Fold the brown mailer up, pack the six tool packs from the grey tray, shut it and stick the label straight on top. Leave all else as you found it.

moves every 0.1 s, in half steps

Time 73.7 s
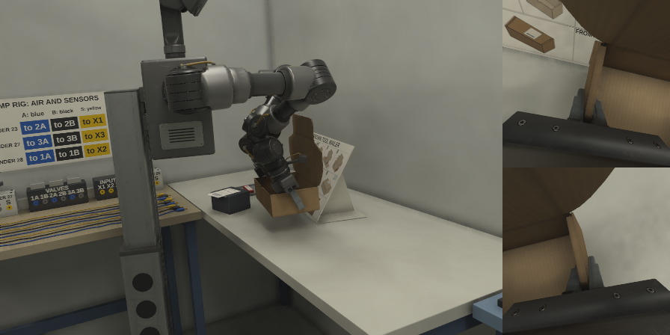C512 R533611602544590508519499402009e545510576 L520611662544589510520501402009e532512680

R478564546499504498500 L483566545
R485564535 L487566534e449584617
R492554519e488558510 L495556519e443580607
R496544508e496560493 L499546508e450568575
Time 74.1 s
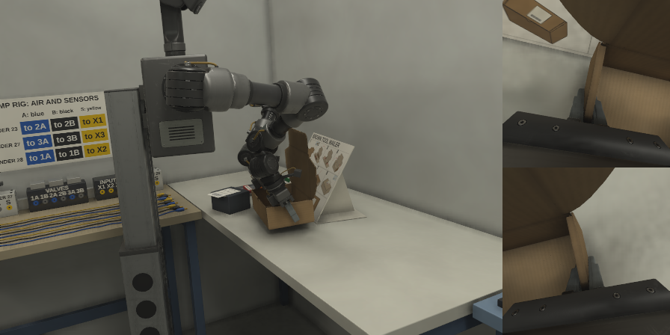C512 R530624610544589508518499402009e540523581 L517624669544589510519502402010e521528704

R499532498e500546490 L503534500502498499500e469550538
R502520496e499524498 L503522497e479532522
R500512497e500512503 L502512499e494516508
Re499506506 Le502508496
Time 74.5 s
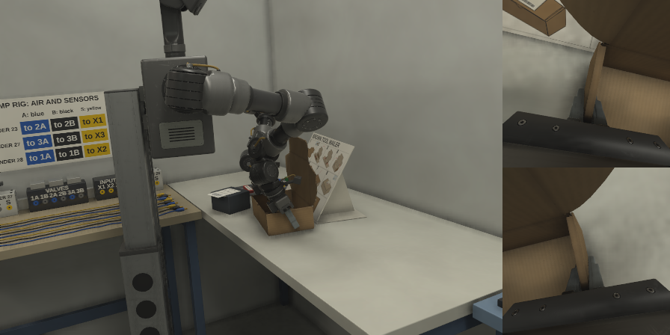C512 R530629609544589507518499402009e540529579 L517629669543590510519501402010e515535711

Le508506488
Le507504489
Le507506489
Le507506489
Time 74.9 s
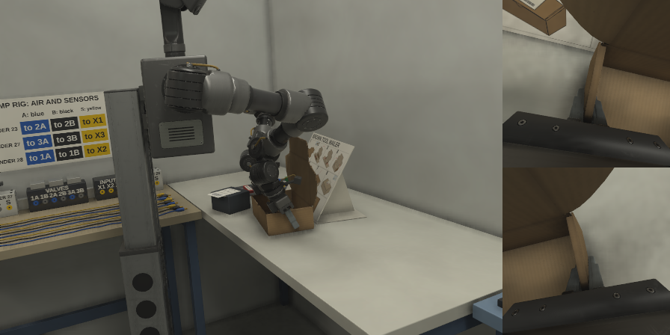C512 R530629609544590507518499402009e541529579 L517629669543590510520501402009e515535712

Le508504488
Le510504487
hold
hold
R501506502497504503500 L504508502503498500500
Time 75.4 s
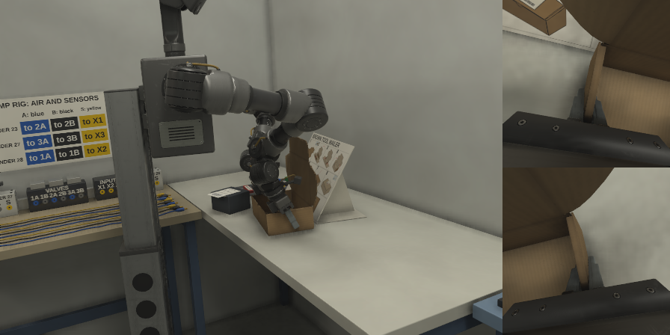C512 R530629609543590507518499402009e541529579 L517629669543590510520501402009e515535712

R501510502498500504521 L504510502501500504521e486508517
R500506500497498500500 L503506503503498500500
R499500498495498491500 L500500503508498494500
R499502493487498487500 L500502503516500492500e561512382
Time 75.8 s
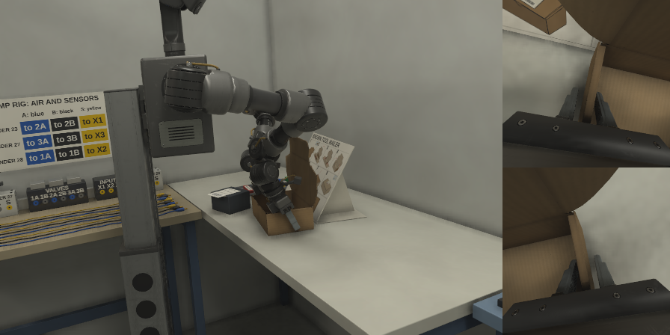C512 R529629609544590506521496402030e540529579 L516629669542590512520504402030e515536711

R502506490480498485500 L499506506523500494500e582494319
R504514492484500484500 L506512508521498491500e565496327
R502526496493502485500 L512524508514498489500e529514381
R500528497498502488500 L511528504507496489500
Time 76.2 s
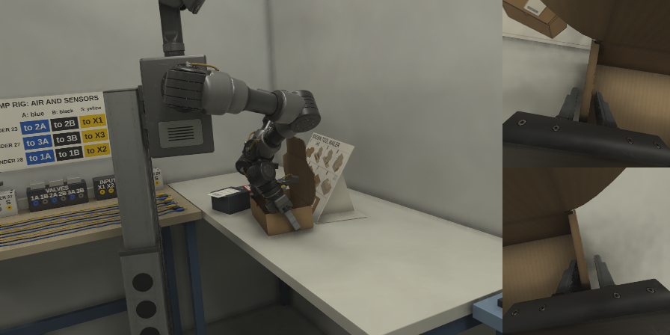C512 R529629608548588499522487403030e536530585 L515629670544588520517513402030e526533687

L512526505
L516526507504494489500
hold
hold
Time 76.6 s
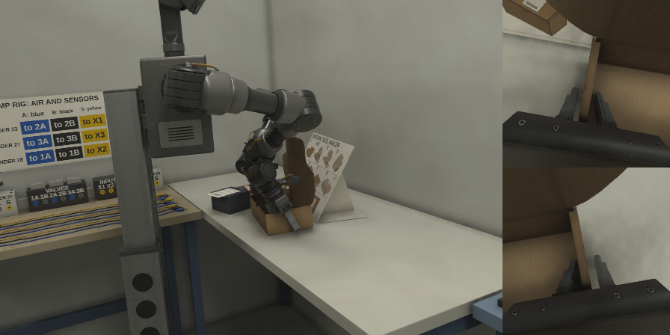C512 R529630609546589499523488403030e537530584 L515629669543588518518511402030e526532688

hold
R513518497 L523520509
R518514500500504484500 L527514511
R515506503506504492500 L522508511501494494500
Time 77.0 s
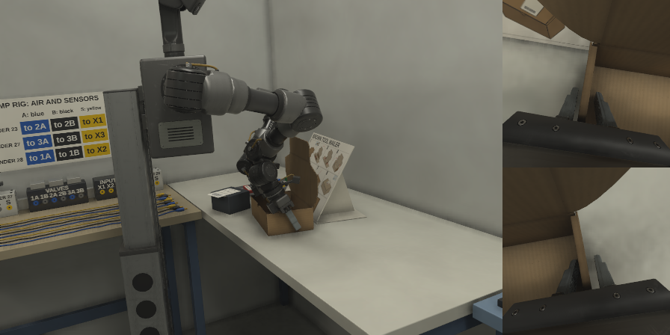C512 R530630609546589500523488403030e537530584 L516629669543588519517512402030e527532688

R504494505511504501500 L509496508490490500500e481490565
R501482504512504508500 L505484506484492506500e463480606
R497472503510502515500 L498472501483496511500e453478613
R494478499506500511500 L496476498488498507500
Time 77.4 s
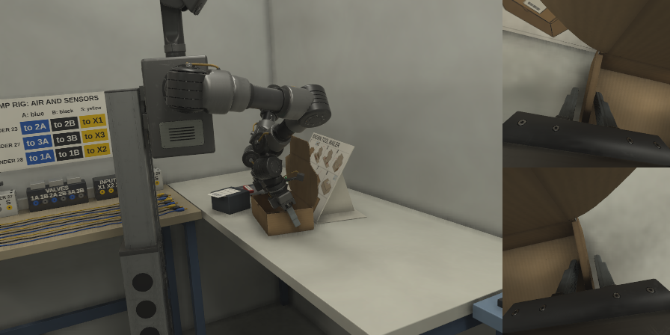C512 R530626610537593506522497402030e542526577 L516626670536593511522503402030e520528707

R496488498504500505500
hold
hold
hold
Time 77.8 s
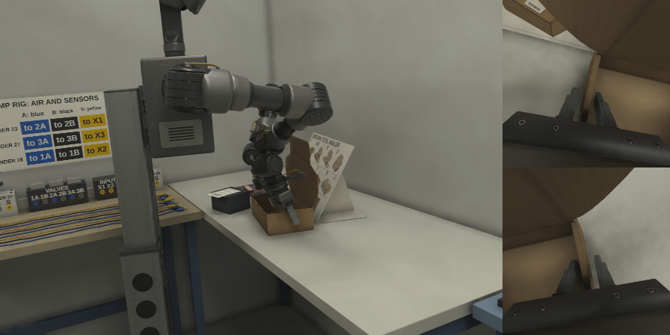C512 R529625609537593507522499402030e543524575 L516625669536593510521502402030e518527710

L501502502
hold
R497500500
hold
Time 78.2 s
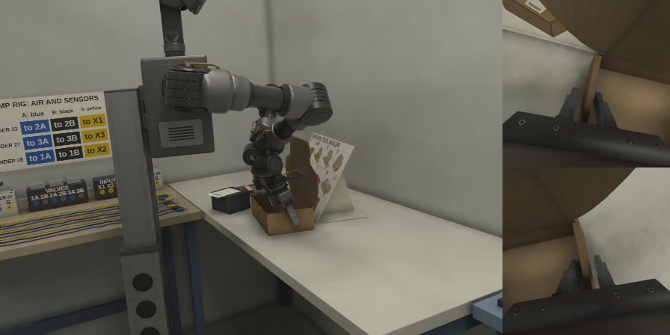C512 R529625610537593507522498402030e543525575 L516625670536593510522502402030e518527710

hold
hold
R493464498 L493466498498500510500e497478515
R488426495500502503536 L486430499494500518508e494444531
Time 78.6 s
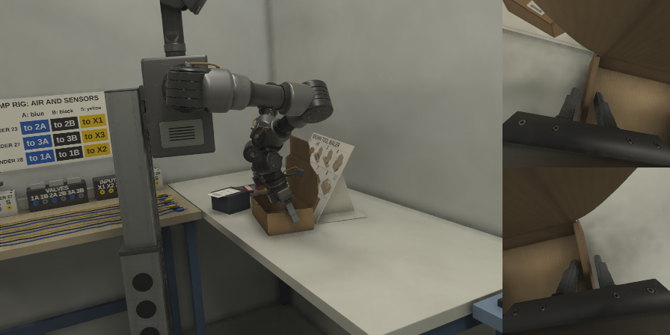C512 R529622609536593507522499402030e544523576 L516623669534594509522502402030e518526711

R487404490502504506500e507406505 L483408511492494522500
R486406480505510509500e510390497 L482414528492486522500
R491426464507528515500 L487448563494468515500
R495448450509548521500 L491488596498450507500
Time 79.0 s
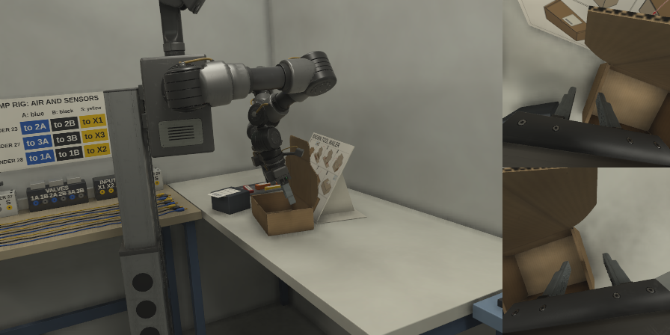C512 R526603604530595506508504400066e546503574 L512607679520598508537500407038e512509723

R499462442512558524500 L493514614500440503500
R502466439515558524500 L494520619500438500500
R502468436515558524500 L492520620500438500500
R502468439513558523500 L491518616500440500500e397514567
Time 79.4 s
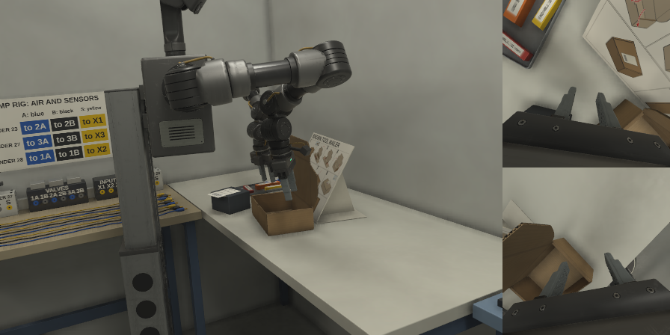C512 R526596591516599507465512407066e552498553 L511611703514598515574500432038e492510741

R510472446511560522500 L491518618500440500500
R517476458508560519500 L491518618502440499500
R525482467504560515500 L493518617502440499500
R528484474503562513500 L489518615501440502500
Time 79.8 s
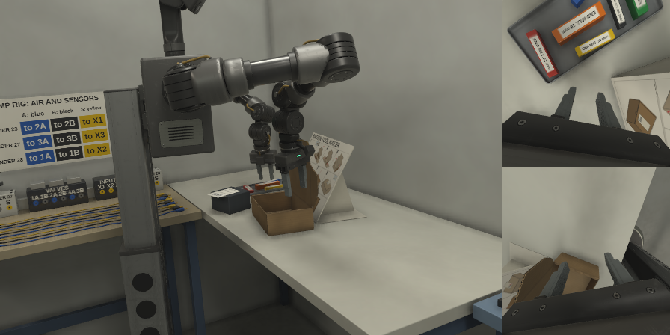C512 R530591583506600507428510432066e554494533 L509614728506598519595500470038e473511751

R531486477500562513500 L470512602500440500500
R531486477500562513500 L448502582502440499500
R529488479500558513500 L424488555502440499500
R526488481500552510500 L411482534500444500500
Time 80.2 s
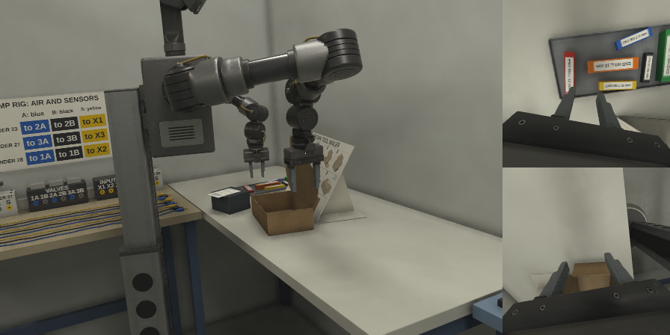C512 R536588579500600506405502469066e553493523 L497614743497598520599500513038e459511755

R517492489499532506500 L427502518501460502500
R506498495500512503500 L458526511501478502500
L484526506
R503502500500500500500 L497512503500498500500
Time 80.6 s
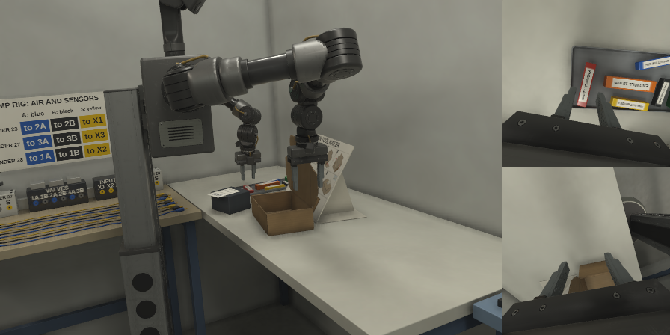C512 R538587578499600506402500479066e552492520 L489617745494598520596500528038e452512757

hold
L497498500
hold
hold
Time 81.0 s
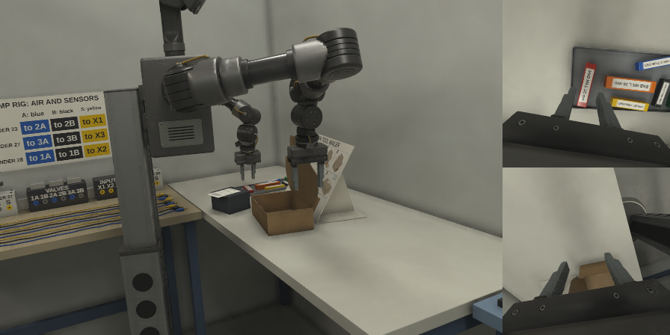C512 R538587577499600506402500479066e552492520 L489617745494598520596500528038e451512757

R501500502 L502500499
R501500502
L502500499
hold
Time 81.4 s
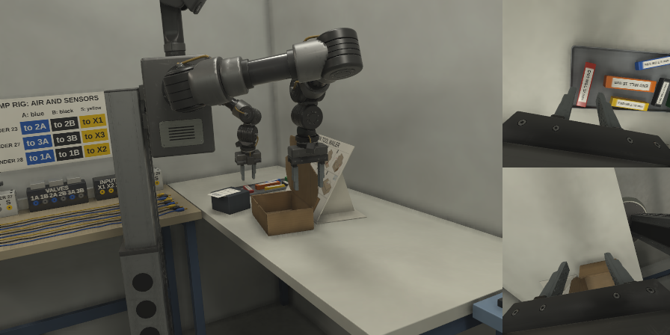C512 R538587578499600506402500479066e552492520 L489617745494598520596500528038e452512757

hold
hold
hold
L498526507
L494552515500502500500
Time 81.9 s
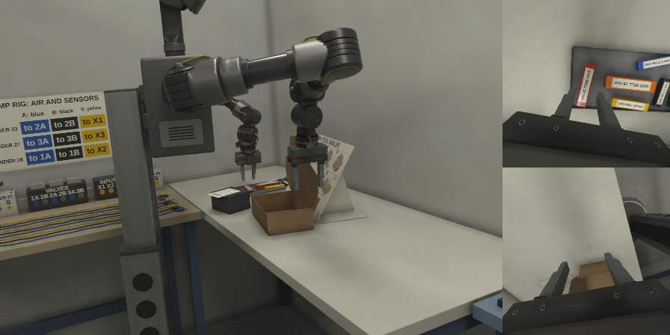C512 R538587578499600506402500479066e552492520 L489619746494598520596500528038e452513757

L495558512
L499548506
L500530500
hold
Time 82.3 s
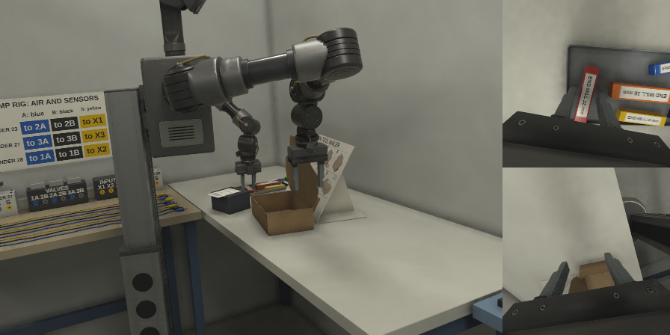C512 R538587578499600506402500479066e552492520 L488629748494598520596500527038e455517756

hold
L500498500500500500462
hold
hold
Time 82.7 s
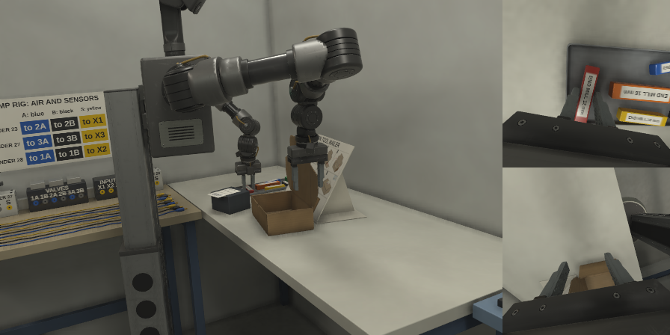C512 R538587577499600506402500479066e552492520 L488629747494598520596500527028e455517756

hold
hold
hold
L500464500
L505428496500498500500
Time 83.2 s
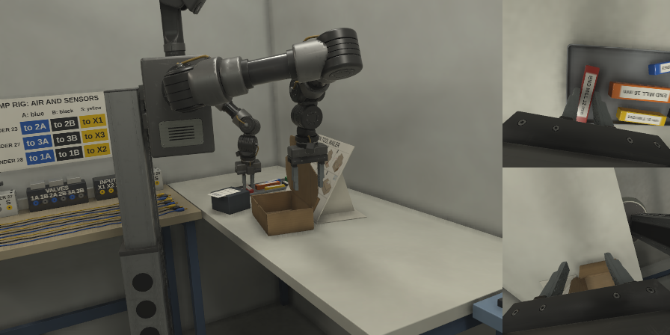C512 R538587578499600506402500479066e552492520 L488629747494598520596500527024e454516756

L533420483500490500500
L559428462500480500500
L562430434501478502500
L544432412501484502500e581468482
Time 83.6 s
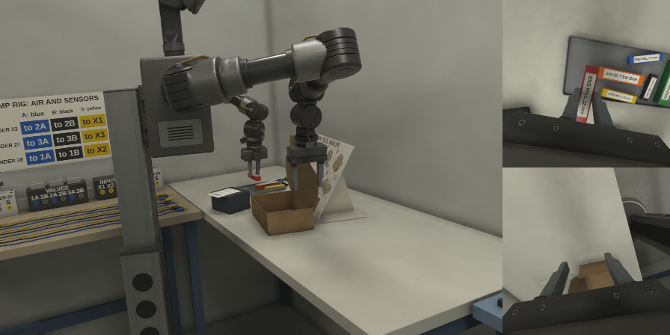C512 R538587578499600506402500479066e552492520 L497611740493598519593500537024e460512755

L529452396500514500500e585468474
L521476387500546500500e593482468
L520496380498564501500e613488454
L522504379498566501500e621492439
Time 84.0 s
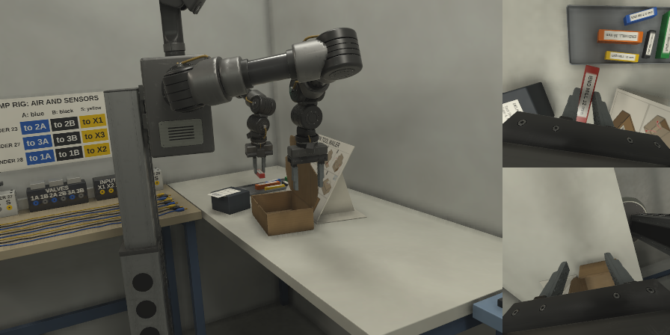C512 R538587578499600506402500479066e552492520 L502605721496598521598500519024e480507748

L526502378500566500500e624500424
L527502375500564500500e628500407
L525504376498564501500e621498395
L523502377498566501500e608500386
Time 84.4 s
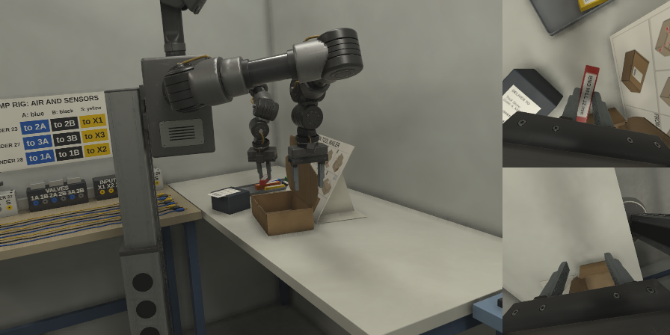C512 R538587578499600506402500479066e552492520 L508606695506598520596500472024e507507729

L522502379500566500500e597502376
L523502377500566500500e590494367
L524502374500566500500e573496365
L523504377500564500500e554506380
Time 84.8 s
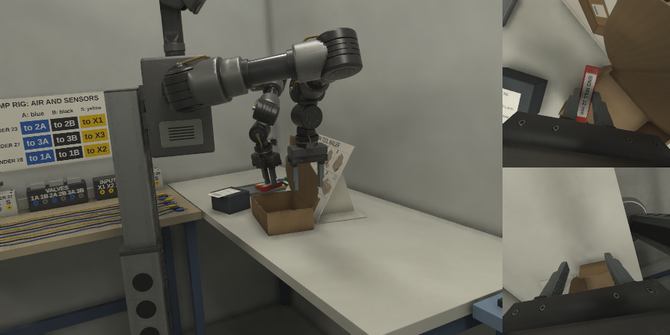C512 R538587578499600506402500479066e552492520 L513607666515598515568501427024e525506702

L522502379497564500500e540508397
L520504383497562500500e527512410
L515502402499552498500
L512500426499538498500
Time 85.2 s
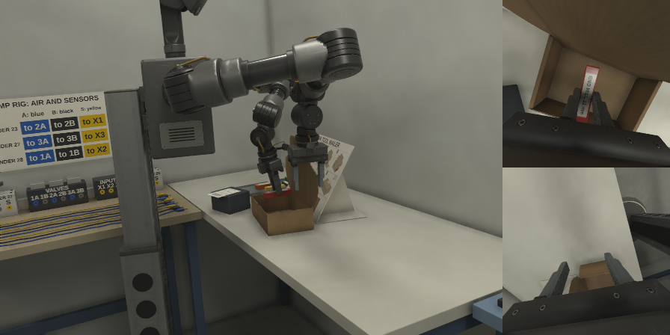C512 R538587577499600506402500479066e552492520 L518607642520598507531500405024e532508682

L507502458500522500500
hold
hold
hold
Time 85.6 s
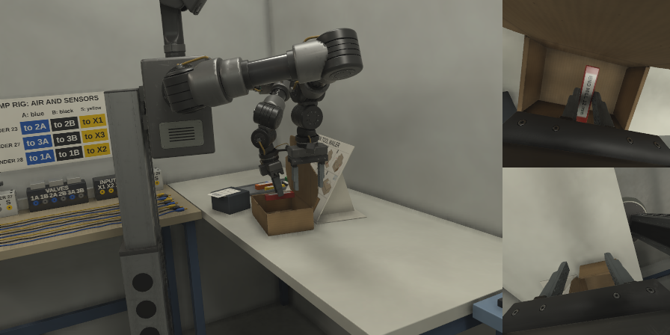C512 R538587577499600506402500479066e552493520 L519608637520598505521500402024e532509678

hold
hold
L499534498
L500568500
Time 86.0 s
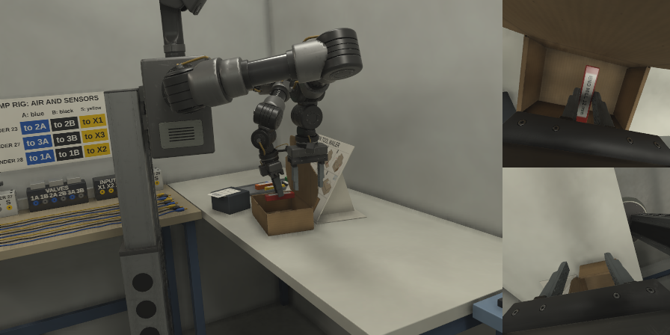C512 R538587577499600506402500479066e552492520 L519610637520598505521500402024e532511678

L498584501
L500582503
L498566501
L498544501499500498510
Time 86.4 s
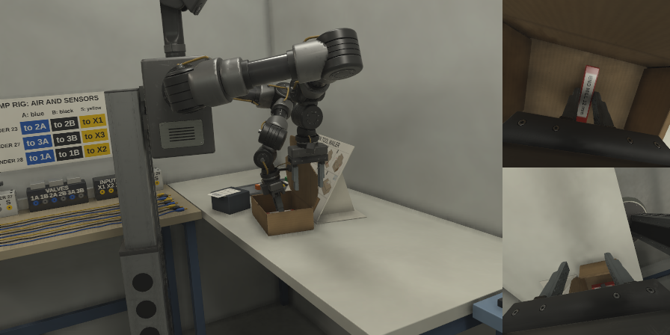C512 R538587578499600506402500479066e552492520 L519627637520598505521501402024e530527680

L499520498499500498508
L500506500500500500500
L500500500
hold
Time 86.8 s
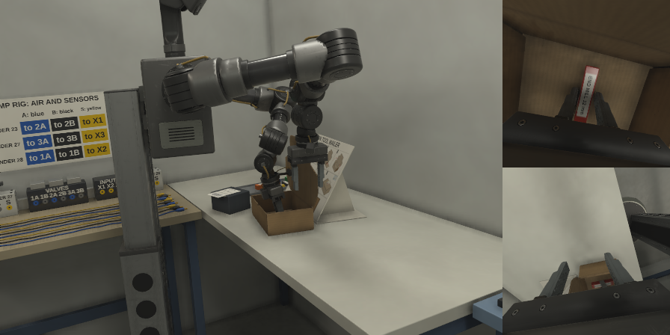C512 R538587577499600506402500479066e552492520 L519629637520598505521500402032e529530681

hold
hold
hold
L497498500
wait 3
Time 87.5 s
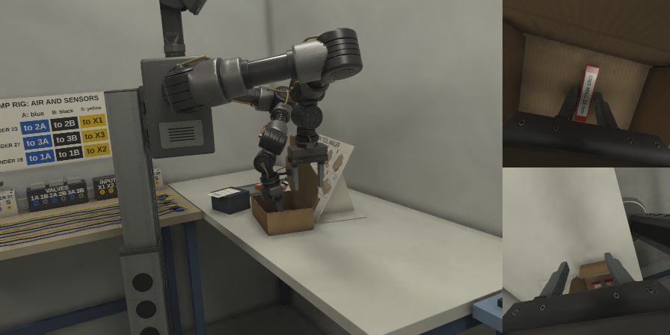C512 R538587577499600506402500479066e552492520 L518629637520598505521500402032e529529681

L500462500e509462492
L500422500e517426489
L499394506e516402494
L494392518500500500503e510398510
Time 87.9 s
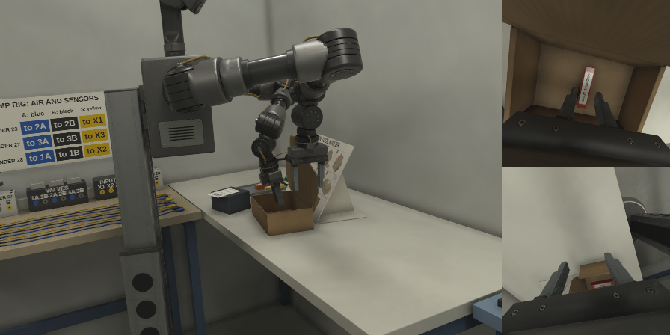C512 R538587577499600506402500479066e552492520 L518616637520598504521500402032e531517679

L489424559500496500500e496428555
L483466599501490502500e477468599
L478494624501488502500e460496628
L476502628500490500500e443504642
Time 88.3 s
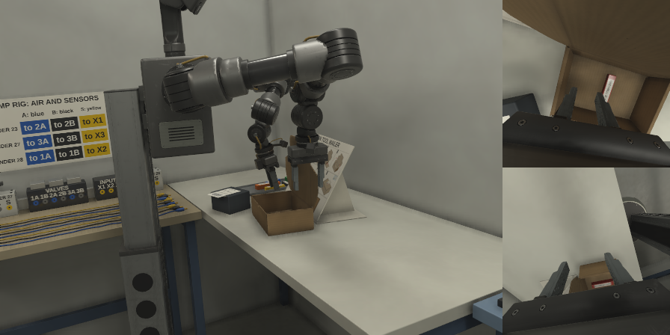C512 R538587578499600506402500479066e552492520 L515606658520598506527500404035e527507696

L475506627500490500500e424508653
L475504624500488500500e404502657
L475504621500488500500
L477506620500490500500
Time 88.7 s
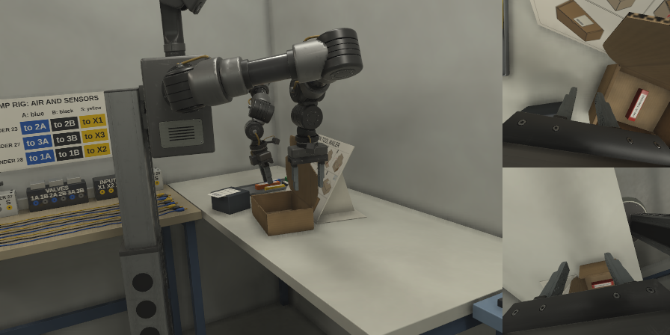C512 R538587577499600506402500479066e552492520 L510607684520598507535500406035e507508729

L477506623500490500500e337518629
L476506626500490500500
L476504626500490500500
L478504624502490499500
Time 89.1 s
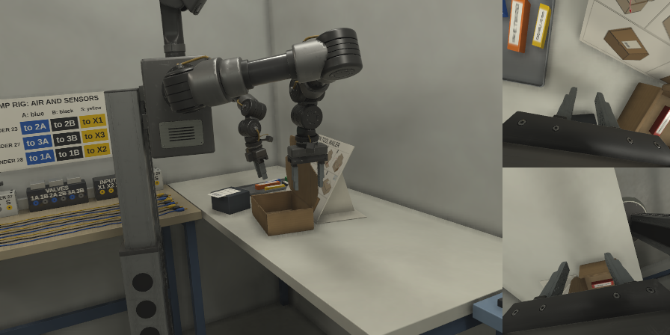C512 R538587578499600506402500479066e552492520 L505608710519598508542499409035e472511752

L478504621502490499500
L478504621500490500500
L485506624500488500500
L493506624500490500500
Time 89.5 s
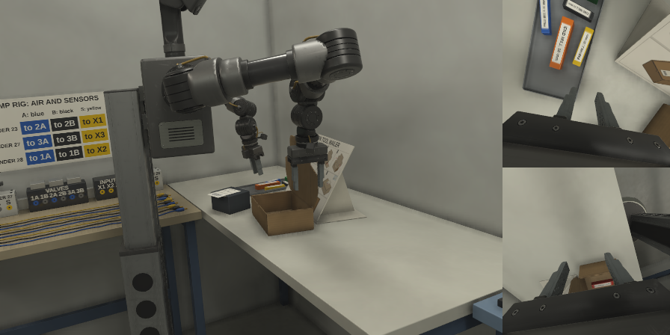C512 R538587578499600506402500479066e552492520 L501609736518598509549499413035e445510758

L514504621502494499500
L531504617e496494501
L549504613e527494498
L556504609501496502500e547496498
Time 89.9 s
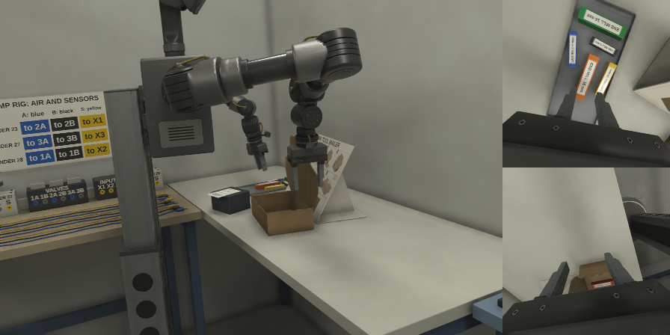C512 R538587578499600506402500479066e552492520 L508610760518598510550499414035e442510758

L558506605501484502500e566498495
L556512596502474499500e573504492
L543528568502476499500e566514489
L524540535502484499500
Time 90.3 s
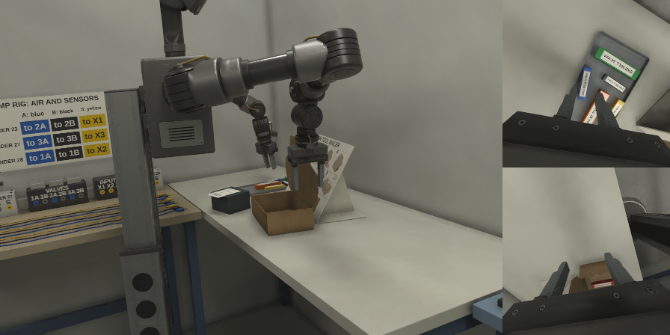C512 R538587578499600506402500479066e552492520 L517615778516598512562499422035e456511756

L510530512
L504512502
hold
R499500498
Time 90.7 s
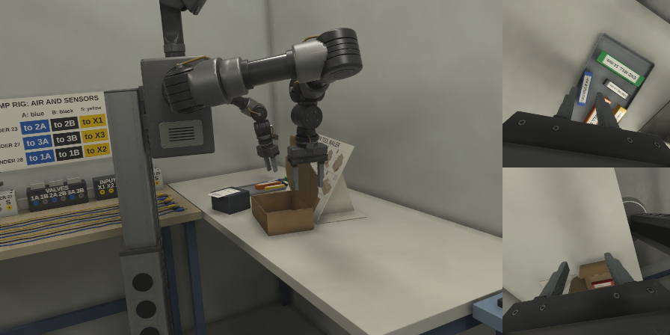C512 R538587578499600506402500479066e552492520 L518617779516598513564500423035e459513755

hold
L500516497
L500544500
L500558500
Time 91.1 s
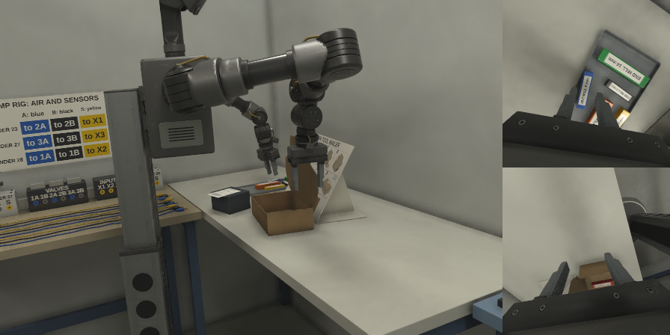C512 R538587577499600506402500479066e552493520 L518623779516598513564500423035e461515755

L498552501
L500536500500500500500
L500516500
hold
